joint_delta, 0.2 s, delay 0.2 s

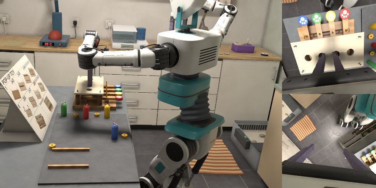R joints -9 118 35 107 -56 103 -148, 346 -372 312, 0 0 -100, 0 100 0, 128. L joints 83 41 -77 91 -96 98 -86, 506 217 99, 0 0 -100, -71 71 0, 29. Torso joints 340. Base. Camera -763 1410 693, 57 -75 -35, -78 -63 7

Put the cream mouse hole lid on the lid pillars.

L500498499497502503500518 B500500500
